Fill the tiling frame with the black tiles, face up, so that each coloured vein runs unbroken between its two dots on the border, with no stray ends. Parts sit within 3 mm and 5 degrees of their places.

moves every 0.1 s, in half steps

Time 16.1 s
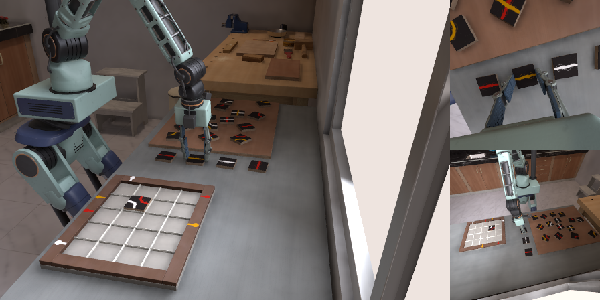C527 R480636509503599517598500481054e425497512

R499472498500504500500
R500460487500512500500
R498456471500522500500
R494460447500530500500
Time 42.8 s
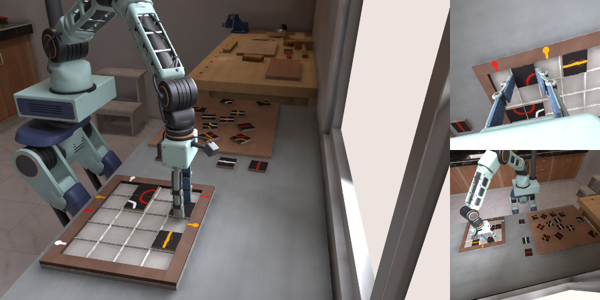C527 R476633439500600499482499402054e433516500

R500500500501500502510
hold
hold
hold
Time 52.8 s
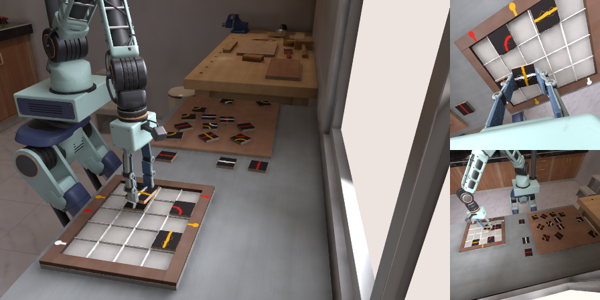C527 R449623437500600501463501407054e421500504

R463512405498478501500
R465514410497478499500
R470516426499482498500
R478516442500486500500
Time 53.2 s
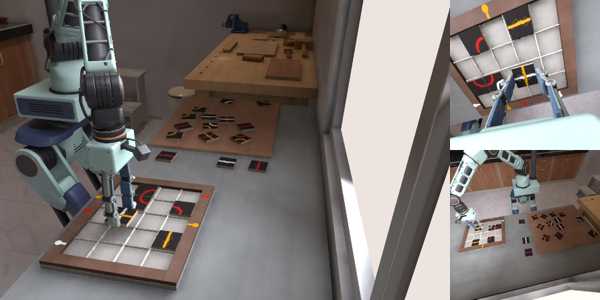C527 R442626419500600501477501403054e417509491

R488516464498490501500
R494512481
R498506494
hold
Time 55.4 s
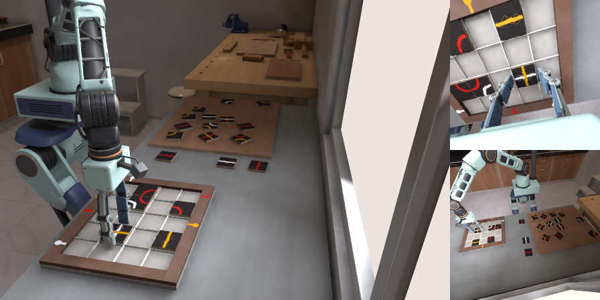C527 R441633415500600500482500402064e417516486

R501470504
R507462525
R514466554500498500500
R525470578498496501500
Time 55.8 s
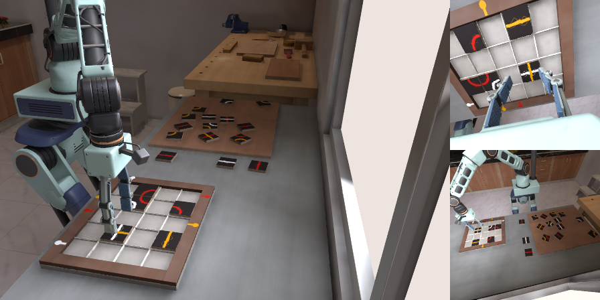C527 R443626420500600500482500402070e416509491

R530478593501496502500
R530484600501496502500
R527488598500496500500
R528490600502496499500
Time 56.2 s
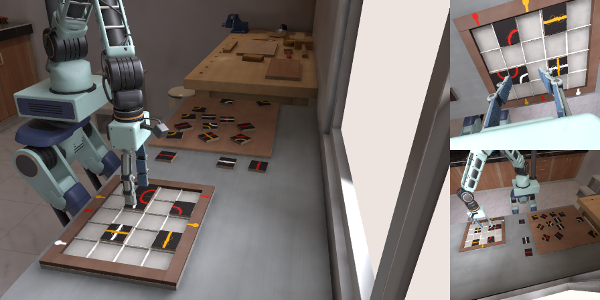C527 R449622441500600499485499401070e418498504

R531492602503494501500
R532494599
R531494602502496499500
R529496602502496499500e507476557
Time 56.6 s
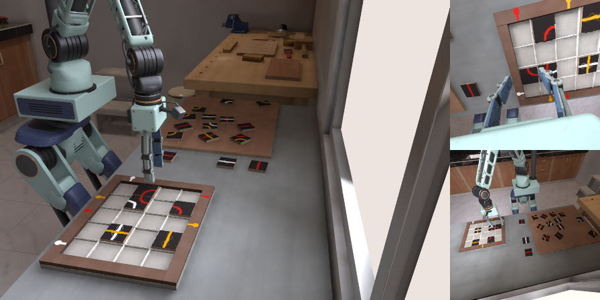C527 R456621463500600499488499401070e419490516

R530496600503496501500
R532498599501496502500
R531498602500496500500
R529500602502494499500
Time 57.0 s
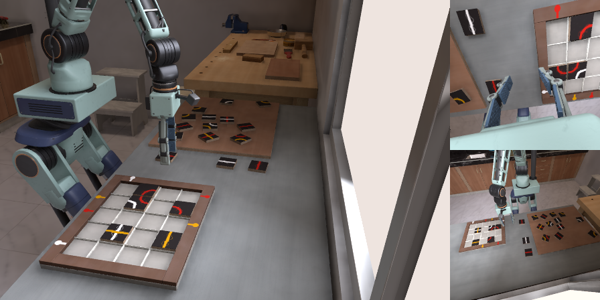C527 R463620485500600499491499400070e420486528

R530500600
R530500600501496502500
R531502602500496500500
R530504600502496499500
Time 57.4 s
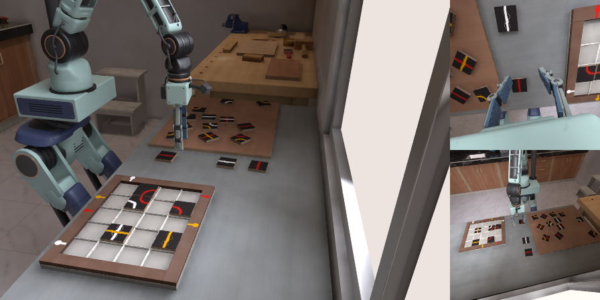C527 R470620507500600499495499400070e420484539

R530504600502496499500
R532502599500494500500
R530504600
R531506602502496499500
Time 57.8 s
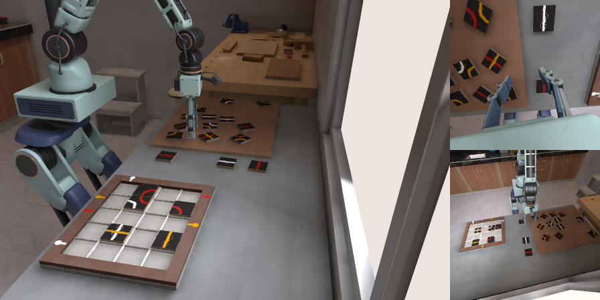C527 R476621529500600499498499400070e422484548

R530508600502496499500
R530510600500496500500
R530512600500494500500
R531514595
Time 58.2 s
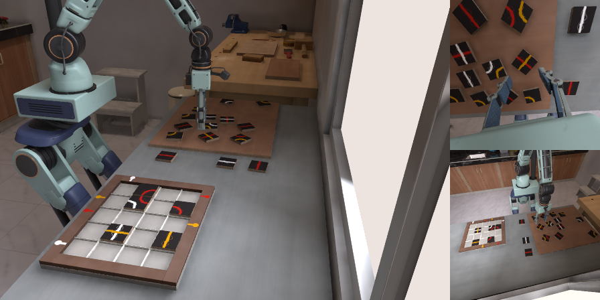C527 R483623551500600499501499400070e426487558

R526518588503496501500
R523520573502496499500e520522540
R518520553
R510518535
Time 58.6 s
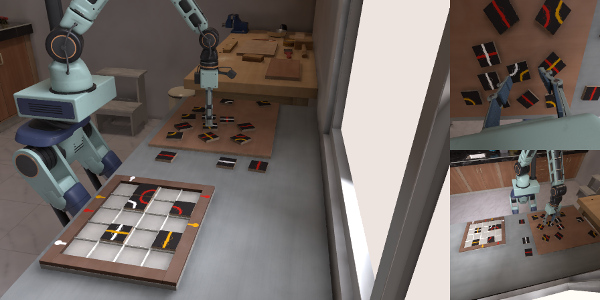C527 R488628567500600500504500400070e430491566

R503516516500498500500
R501508504
R503502501
hold
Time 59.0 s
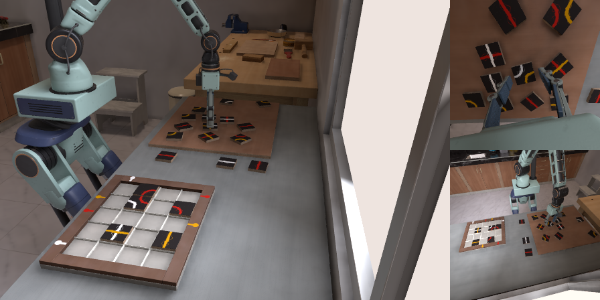C527 R489630569500600500505500400070e431493568

hold
hold
hold
R499510503
R499520504
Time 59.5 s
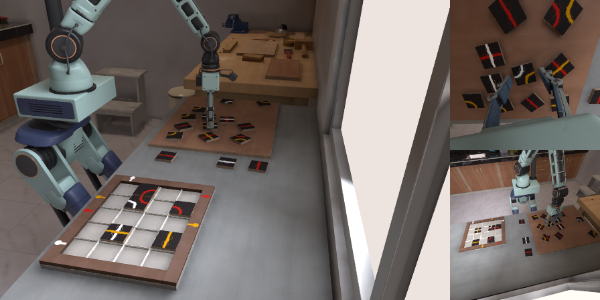C527 R489631569500600500505500400070e432493568

R499520503
R500512500
R500506500
hold
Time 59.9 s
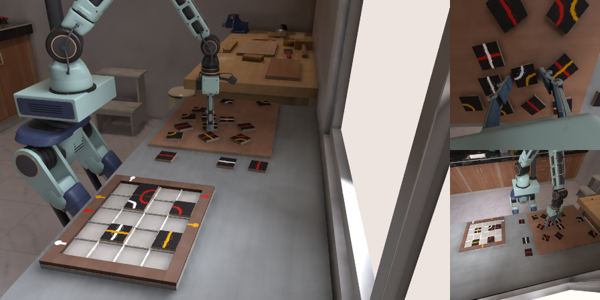C527 R489634570500600500505500400070e434495568

hold
R500498500500500500478
hold
R500500500
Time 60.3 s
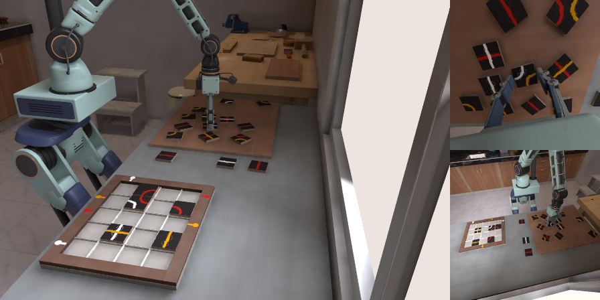C527 R489633570500600500505500400054e434495568

hold
hold
hold
R500500500500500500493
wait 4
R500484500
R498468494500502500500
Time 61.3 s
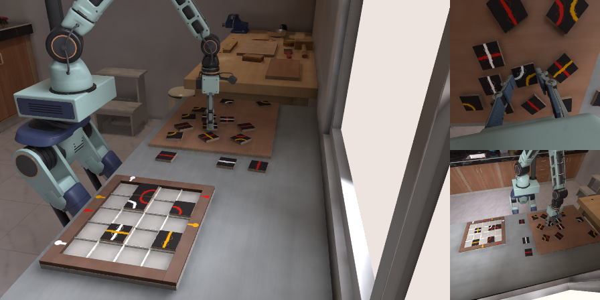C527 R489632570500600500505500400054e433494568

R488460472
R476462447500504500500
R463468424
R456476407501504502500
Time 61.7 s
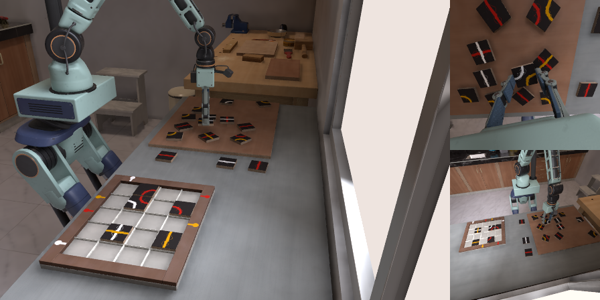C527 R484624559501600500502500400054e426487562

R456484401501506502500
R454488397500506500500
R455492399500506500500
R453494400498506501500
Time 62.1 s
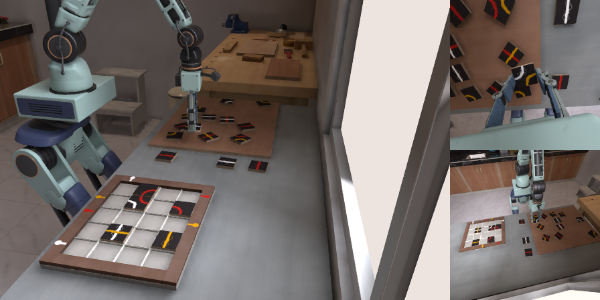C527 R474621537501600501498501400054e420483551

R453494400498506501500
R455494399498504501500
R455496399501504502500
R455500399501506502500
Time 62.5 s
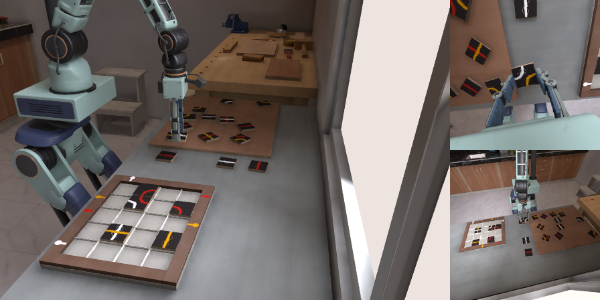C527 R464620515500600501495501400054e416481542

R455500399498506501500
R455500399498506501500
R454502397498506501500
R455504399500506500500
